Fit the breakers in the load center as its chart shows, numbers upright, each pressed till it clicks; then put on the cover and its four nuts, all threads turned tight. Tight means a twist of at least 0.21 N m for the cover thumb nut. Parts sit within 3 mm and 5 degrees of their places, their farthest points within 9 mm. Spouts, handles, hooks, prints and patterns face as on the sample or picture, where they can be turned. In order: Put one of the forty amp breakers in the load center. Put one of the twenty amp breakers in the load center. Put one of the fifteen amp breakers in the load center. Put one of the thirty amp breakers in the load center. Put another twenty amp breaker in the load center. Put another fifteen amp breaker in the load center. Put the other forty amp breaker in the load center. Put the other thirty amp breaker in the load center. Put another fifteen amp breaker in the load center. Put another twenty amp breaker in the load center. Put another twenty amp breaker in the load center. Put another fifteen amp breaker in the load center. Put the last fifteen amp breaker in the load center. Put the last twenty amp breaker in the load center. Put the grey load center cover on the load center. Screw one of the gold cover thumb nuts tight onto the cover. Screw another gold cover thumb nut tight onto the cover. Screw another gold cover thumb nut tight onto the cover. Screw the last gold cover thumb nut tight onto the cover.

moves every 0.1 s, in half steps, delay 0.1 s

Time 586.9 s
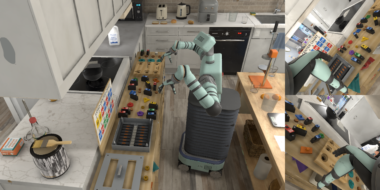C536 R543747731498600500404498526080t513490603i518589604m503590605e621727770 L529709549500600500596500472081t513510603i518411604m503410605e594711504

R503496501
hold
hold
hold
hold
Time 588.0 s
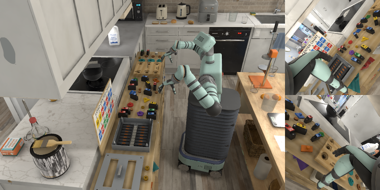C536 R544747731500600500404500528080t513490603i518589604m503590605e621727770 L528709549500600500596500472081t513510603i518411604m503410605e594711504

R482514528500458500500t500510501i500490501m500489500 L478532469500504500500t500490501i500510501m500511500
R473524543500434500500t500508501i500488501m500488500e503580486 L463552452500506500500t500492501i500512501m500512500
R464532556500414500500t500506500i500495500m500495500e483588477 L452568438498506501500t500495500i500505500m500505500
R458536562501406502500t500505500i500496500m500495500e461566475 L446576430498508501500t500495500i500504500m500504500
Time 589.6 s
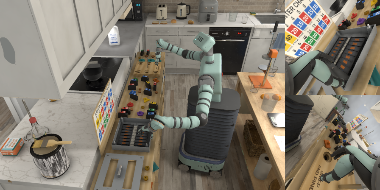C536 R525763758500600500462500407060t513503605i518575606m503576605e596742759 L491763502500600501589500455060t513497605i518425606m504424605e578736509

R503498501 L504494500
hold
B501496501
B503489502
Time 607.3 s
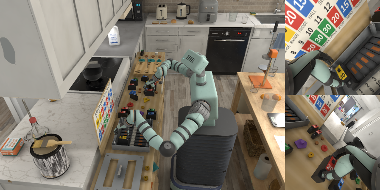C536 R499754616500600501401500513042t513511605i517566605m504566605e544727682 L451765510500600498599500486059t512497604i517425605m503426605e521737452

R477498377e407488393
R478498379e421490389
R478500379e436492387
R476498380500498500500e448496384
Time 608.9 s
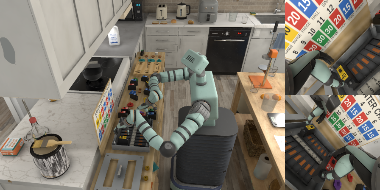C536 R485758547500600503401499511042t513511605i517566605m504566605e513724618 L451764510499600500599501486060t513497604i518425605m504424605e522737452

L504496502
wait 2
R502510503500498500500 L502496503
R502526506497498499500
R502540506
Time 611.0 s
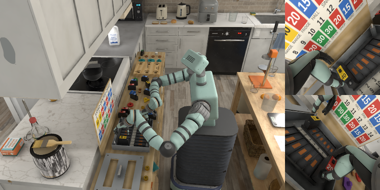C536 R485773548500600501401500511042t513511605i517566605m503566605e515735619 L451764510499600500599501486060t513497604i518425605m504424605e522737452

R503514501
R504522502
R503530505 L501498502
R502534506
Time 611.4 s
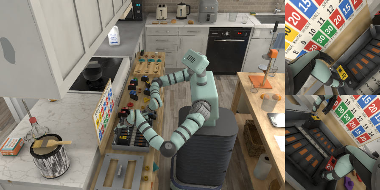C536 R485774547499600501401499511042t513511604i518566606m503566604e515736619 L451764510499600500599501486060t513497604i518425605m504424605e522737452

R503536508
hold
hold
R504516510
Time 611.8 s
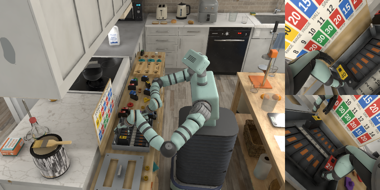C536 R485774547500600501401500511043t513511604i518566606m504567603e515737619 L451764510499600500599501486060t513497604i518425605m504424605e522737452

R504498510
R503490508
R503486505 L503494501500500500500
R506482501
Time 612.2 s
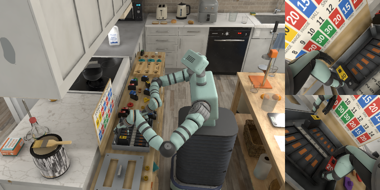C536 R485774548500600501401500511042t513510604i518565606m504566604e515736619 L451764510500600500599500486060t513497604i518425605m504424605e521737452

R504482500
R503488501
hold
hold
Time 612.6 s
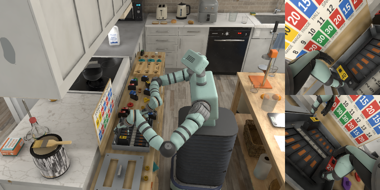C536 R485771548500600501401500511042t512510604i517565606m503566605e515734619 L451764510500600500599500486060t513497604i518425605m504424605e522737452

hold
R503502501498500501500e503516501 L504496502
R504506500496502500500t502522496
R503506501496502500500
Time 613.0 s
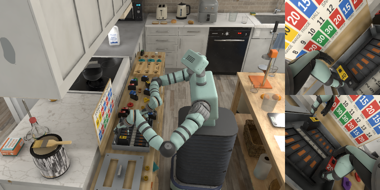C536 R485772548500600501401499511042t512510604i517565606m503566605e515735619 L451764510500600500599500486060t513497604i518425605m504424605e522737452

R503502501
R503506501
R503510501
R503514501
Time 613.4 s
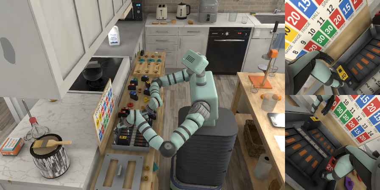C536 R485774547499600499401500512042t513510604i517565606m503566605e515737620 L451764510500600500599500486060t513497604i518425605m504424605e522737452

R504516502
R504520502
R501524502
R501524502
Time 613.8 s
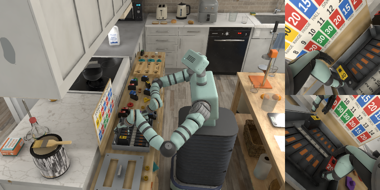C536 R485775547498600499401499512042t513510604i517565605m503566605e516738620 L451763510499600500599501486060t513497604i518425605m504424605e522737452

hold
hold
hold
R503514501t501517498i500490498m500494499
R503504501t500506500i500497500m500498500
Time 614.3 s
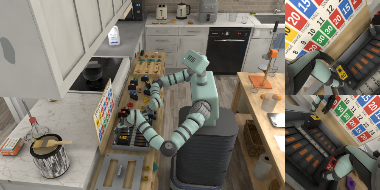C536 R485775548499600498401499512042t512510604i517565605m503566605e516739620 L451764510500600500599500486060t513497604i518425605m504424605e522737452

R503500501t500499500i500501500m500501500
R504494502t500499500i500502500
R504472502t500499500i500503500m500502500
R503448508t500498500i500503500m500503500
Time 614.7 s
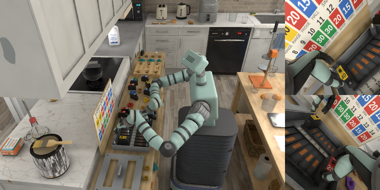C536 R485775548500600499401500512046t512508604i517567605m503567605e515738620 L451764510500600500599500486060t513497604i518425605m504424605e522737452

R497444540501506502500t500495500i500506500m500506500
R488454578500514500500t501495500i500508500m500508500 L506496506
R480472607500518500500 L515498524
R477490621502520499500e515498592 L530498545
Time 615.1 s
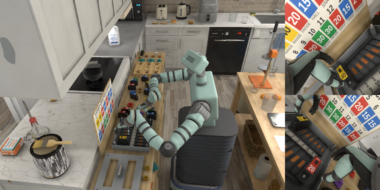C536 R482764559499600499402499519058t512503604i517574605m503574605e514731627 L452764511500600500599500486060t513497604i518425605m504424605e522737452

R477498625502522499500e524506591 L549498571
R479498624502522499500e529504588 L565496592
R478498623502522499500i501500500e534504585 L570496600
R476498624500522500500t500501500e538504580 L571498602
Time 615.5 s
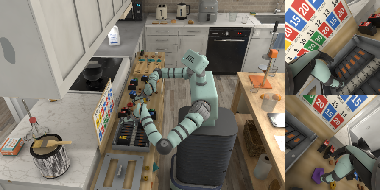C536 R477764586499600499406500535060t513502604i517576605m503576605e519730648 L463764528499600500599501486060t513497604i518425605m504424605e517737457

R476498624500520500500e541504573 L572498603499502498500
R478498623502520499500e543504568 L572496603
R478498623503522501500e543502558 L574496602502502499500
R477498621503522501500e542502552 L574498602
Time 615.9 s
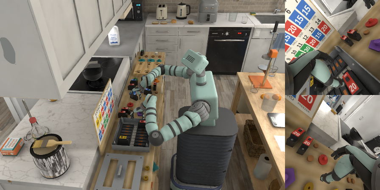C536 R471764614500600499413500549060t513503604i518576605m503576605e528731665 L478764551500600499599500485060t513497604i518425605m504424605e507737472

R478500618502520499500 L573498601
R479508610500518500500 L572498599
R486524575501514502500 L569500598e484476614
R495536536 L565508592e496490606
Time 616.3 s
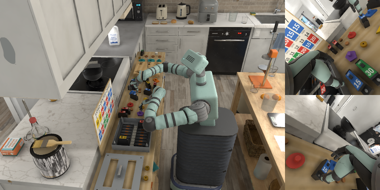C536 R466765637500600499420501560060t513503604i518576605m503576605e537731676 L492764571499600500599501485060t513497604i518425605m504424605e499731495

R500524512501502502500 L547524560502502499500
L524534527
L510522508
L503506498
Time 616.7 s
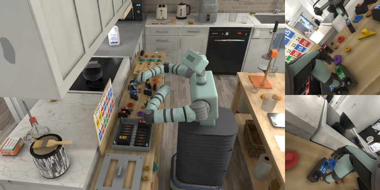C536 R465771642499600500422500563060t513503604i518576605m503576605e540734677 L502770586500600500599500484060t513497604i518425605m504424605e499731512

hold
hold
hold
L503498498
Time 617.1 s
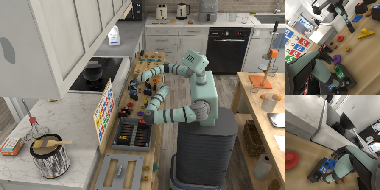C536 R465770642499600500422500563060t513503604i518576605m503576605e540734677 L502771586500600500599500484060t513497604i518425605m504424605e499733512

R501496494
hold
hold
hold
R502516496t500506500i500495500m500495500 L501514497t500495500i500505500m500505500
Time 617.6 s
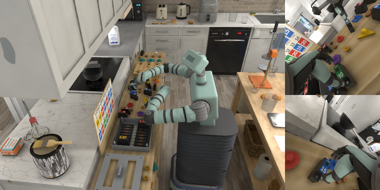C536 R465770642499600500422500563060t513503604i518576605m503576605e540734677 L502771586500600500599500484060t513497604i518425605m504424605e499733512

R501532497 L501532497
R501530497t500506500i500495500m500495500 L502532496t500495500i500505500m500505500
R501520497t500505500i500495500m500495500 L502520496t500495500i500505500m500505500
R503510498t500505500i500495500m500495500 L502510499t500495500i500505500m500505500
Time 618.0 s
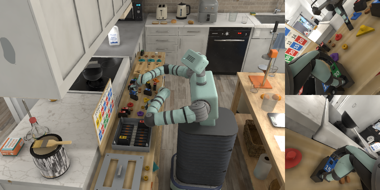C536 R464776642500600500422500563050t513508604i518571605m503571605e540737676 L502776586500600500599500484052t513493604i518429605m504429605e500737512

R503502498t499500500i500495500m500495500 L502504499i500505500m500505500
Rt500503500i500498500m501500500 Lt500501500i501500500m500505500
Rt500511499i499494500m500498500 Lt500493500i500504500m500501500
Rt501520497i499490498m500496499 Lt501484498i500509499m500503499
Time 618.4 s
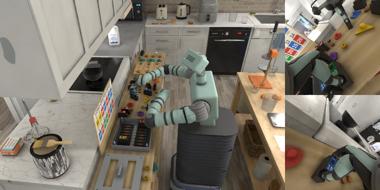C536 R465778642499600500422500563045t513510604i518567605m504568605e540738676 L502778586500600500599500484046t513491605i518433605m504433605e500739511

R502496499t501522496i499488498m500494499 L503494498t501477496i499513498m500505499
R502476499t502522496i500486498m500492499 L503474498t501479496m500506499e497490502
R502452499 L501450497t501479496i499515497m500508498e492470503
R502426499 L501426497e487442506
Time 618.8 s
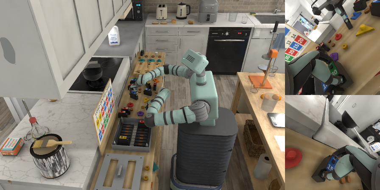C536 R464775642499600500422500563042t513512604i518567605m503567605e540737676 L502775586500600500599500484043t513488604i518433605m504433605e500738512

R502410492 L503410493t502479496
R500418467502496499500 L496420467e488416470
R497436438502490499500 L486438436
R492464408500484500500 L479466407500498500500
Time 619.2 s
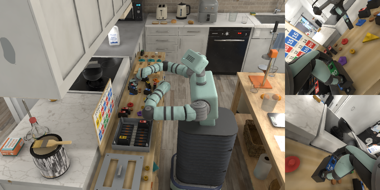C536 R464758637500600500421500561042t513512604i518567605m503567605e537728676 L501758581500600500599500484043t513489604i517434605m504433605e497721509

R489486389500482500500 L475488388e511514382
R489494382500480500500 L470496382e524532374
R492496382500478500500 L470498382e539532371
R493496384500478500500 L473498382e554532372
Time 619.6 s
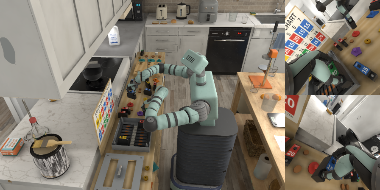C536 R462756613500600501413500549042t513512604i518567605m503567605e526726664 L495755557500600501599500485043t513489604i517434605m504433605e500721485

R493496384498480501500 L476498383498498501500e566540380
R492496382498480501500 L474498384e579534389
R493496384500478500500 L472496385497498499500e588518395
R492496387498478501500 L474496387
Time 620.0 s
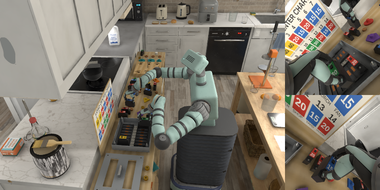C536 R459756587500600501406500534042t513512604i518567605m503567605e517727646 L489755531500600501599500485043t513489604i517434605m504433605e515728457

R491498388498480501500 L476498395498498501500
R492496389498480501500 L481496417
R493498396498480501500 L486496445
R494504423498486501500 L493496474
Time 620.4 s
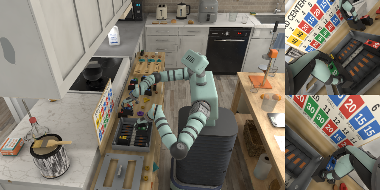C536 R457756564501600501402500521042t513512604i518567605m503567605e513726625 L484755511500600500599500486043t513489604i517434605m503433605e535725439

R496508453499490503500
R499506479
R502500496
hold
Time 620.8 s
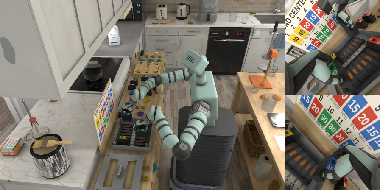C536 R456758551500600501401500513042t513512604i518567605m503567605e513726614 L483755507500600500599500487043t513489604i517434605m503433605e538724438

R504494502498500501500
hold
R501498502 L503496501
R501508502502498499500
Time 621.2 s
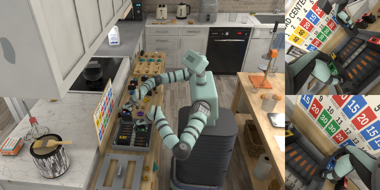C536 R456758551499600500401499513042t513512604i518567605m503567605e513726615 L483755507500600500599500487043t513489604i517434605m503433605e538724438

R504520502
R504534502
R504546502501500502500
R502544503
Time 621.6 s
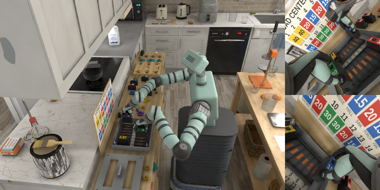C536 R456764551500600501401500512042t513512604i518567605m503567605e514729614 L483755507500600500599500487043t513489604i517434605m503433605e538724437

R502534503
R504520502 Lt500478496m500507499
R503508501
R503500501
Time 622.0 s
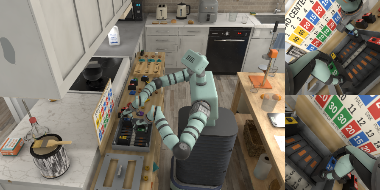C536 R456771551499600502401499512042t513512604i518567605m503567605e515733614 L483755507500600500599500487043t513489605i517434605m503433605e538724438

hold
hold
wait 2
R504496507
hold
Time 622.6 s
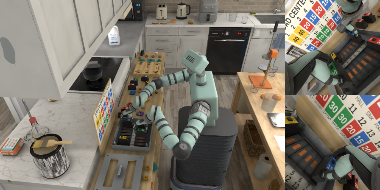C536 R456772551499600502401499512042t513512604i518567605m503567605e515734614 L483755507500600500599500487043t512489604i517434605m503433605e538724438

hold
hold
R503496501 Lt503479496
R504500500
R503506501
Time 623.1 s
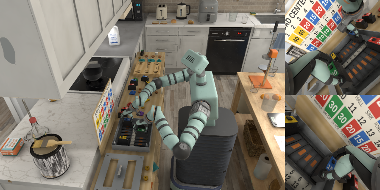C536 R456772551499600502401499512042t513512604i518567605m503567605e515734615 L483755507500600500599500487043t512489604i517434605m503433605e538724438

R504510502
R504514502
R503516501
R504520502
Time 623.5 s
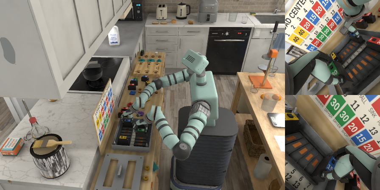C536 R456774551499600502401499512042t513512604i518567605m503567605e515735615 L483755507500600500599500487043t513489605i517434605m503434605e538724438

R504524502
R501524502
hold
hold
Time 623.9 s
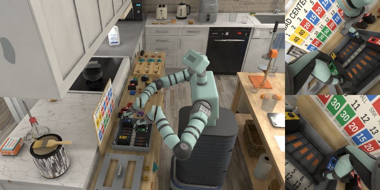C536 R456775551499600502401499512042t513512604i518567605m503568605e515736614 L483755507500600500599500487043t513489605i517434605m503434605e538724438

R501512502t501516498i500489499m500494499
R502504503t500505500i500496500m500498500 Lt500478496
R502500503t500499500i500501500m500501500
R504494502t500499500i500502500m500502500 L503494505
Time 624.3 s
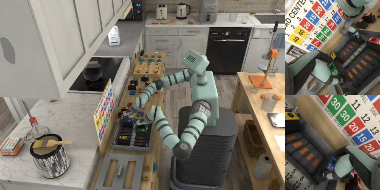C536 R456775551499600502401499512043t513512604i518567605m503568605e515736614 L483755507500600500599500487043t513489605i517434605m503434605e538724438

R504478502t500499500i500503500m500503500 L503494519
R503458505t500499500i500503500m500503500 L500498538
R500446526t500495500i500505500m500505500 L498506558e444534542
R496446550t500493500i500505500m500505500 L497514566498500501500e439540550
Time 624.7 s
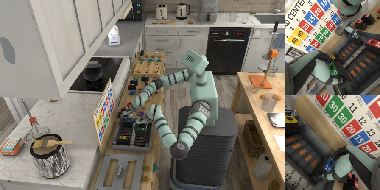C536 R456771551499600502401499512048t513509604i518570605m503570605e515734615 L482756511500600500599500487043t512489604i517434605m503433605e534726440

R490466577499500498500i500504500 L498526546
R488488597t500497500 L502538518
R488496605497502499500 L504542502
R488498605 L504540500
